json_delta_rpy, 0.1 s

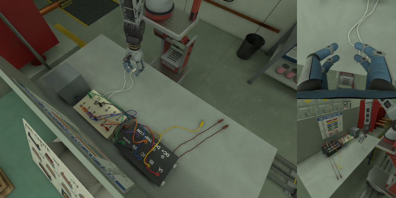R 493 99 134, 19 6 -98, 20 -98 -2, 40, tips 18 -28 147, 18 28 146, -18 28 147, -18 -28 147. Base. Camera 862 500 830, -36 -28 -89, -64 77 1

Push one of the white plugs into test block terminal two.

{"arm": {"position": {"x": -8.5, "y": -15.0, "z": -13.8}, "rotation": {"roll": -0.5, "pitch": 2.7, "yaw": -2.4}}}
